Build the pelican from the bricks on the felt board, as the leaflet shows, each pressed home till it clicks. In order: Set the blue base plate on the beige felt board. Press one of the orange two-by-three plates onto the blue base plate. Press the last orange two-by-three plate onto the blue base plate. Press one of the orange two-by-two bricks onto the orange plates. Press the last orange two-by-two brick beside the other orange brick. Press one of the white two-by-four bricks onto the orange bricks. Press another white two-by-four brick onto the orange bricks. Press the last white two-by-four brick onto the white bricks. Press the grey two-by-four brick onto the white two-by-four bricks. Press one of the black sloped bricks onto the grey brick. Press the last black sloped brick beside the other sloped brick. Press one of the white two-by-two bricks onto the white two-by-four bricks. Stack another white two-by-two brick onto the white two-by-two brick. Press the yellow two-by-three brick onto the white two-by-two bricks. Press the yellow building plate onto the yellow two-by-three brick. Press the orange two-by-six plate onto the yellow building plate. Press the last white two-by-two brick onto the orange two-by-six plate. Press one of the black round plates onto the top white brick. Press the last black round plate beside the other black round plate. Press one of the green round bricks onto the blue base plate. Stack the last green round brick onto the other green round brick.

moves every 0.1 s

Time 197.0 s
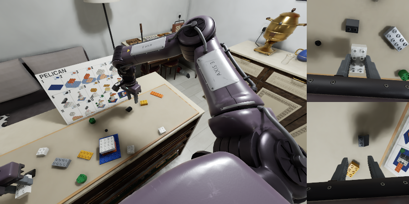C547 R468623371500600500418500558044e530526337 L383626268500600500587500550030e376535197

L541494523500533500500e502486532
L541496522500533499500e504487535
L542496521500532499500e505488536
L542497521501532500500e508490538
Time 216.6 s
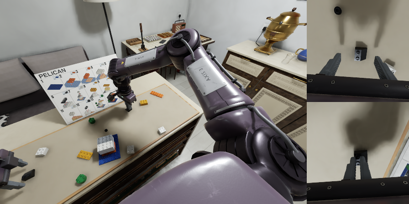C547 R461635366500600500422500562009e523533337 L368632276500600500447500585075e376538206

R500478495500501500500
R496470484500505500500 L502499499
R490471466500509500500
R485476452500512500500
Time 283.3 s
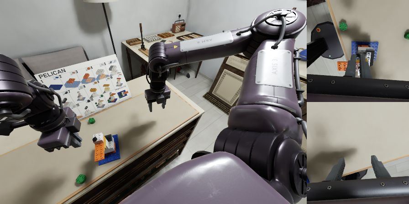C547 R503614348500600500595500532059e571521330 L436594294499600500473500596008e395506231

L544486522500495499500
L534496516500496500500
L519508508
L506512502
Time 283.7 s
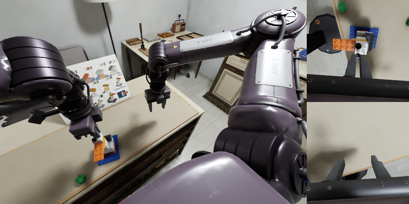C547 R503614347500600500595500532059e571521329 L448594300499600499469501595008e403505242

L500506499
L499501498
L500499498501500500500
hold
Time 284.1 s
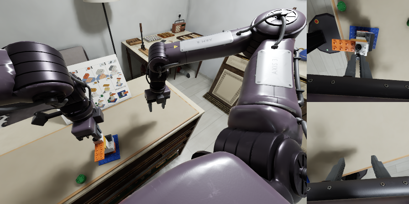C547 R503614347500600500595500532059e571521329 L448595300500600500469500595008e403506243

R500499499
hold
hold
R498498498 L498500498
R498498498 L498500498
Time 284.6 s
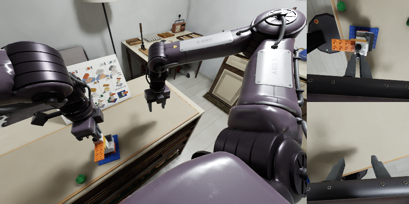C547 R503614347500600500595500532059e571521329 L448595300500600500469500595008e403506243

hold
hold
L500500498
L501504497
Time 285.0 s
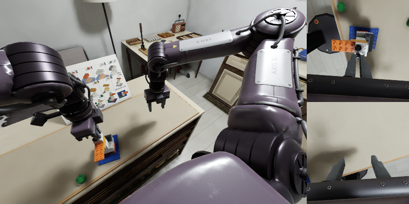C547 R503614347500600500595500532059e571521330 L448595300500600500469500595008e403506243

L501508496
R499499498 L499507496
L497504497
L498502500
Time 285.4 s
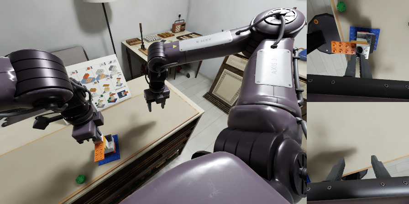C547 R502614347500600500595500532059e570521330 L448597300500600500469500595008e402507243

L499501501
L499501501
L498501499
L499500497
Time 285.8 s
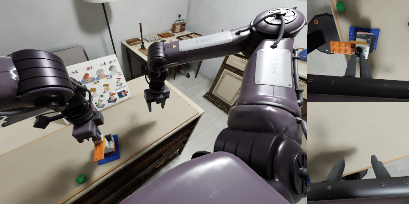C547 R502614347500600500595500532059e570521330 L447598300500600500469500595008e402507243

L500500496
L501500497
L501501498
L501504499
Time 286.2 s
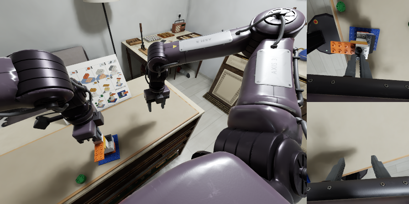C547 R502614347500600500595500532059e571521330 L448598300500600500469500595008e402507243

L500508499
hold
hold
L500503498
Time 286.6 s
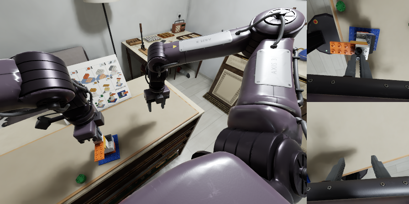C547 R502614347500600500595500532059e570521330 L447599300500600500468500595008e402508244

L500500498
hold
hold
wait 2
L500500498500501500540
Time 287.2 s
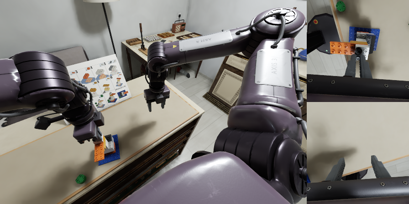C547 R502614347500600500595500532059e571521330 L448599300500600500469500595008e402508244

L500500499500501500540
L500500499500500500540
L500500498500500500540
L500500498500500500539
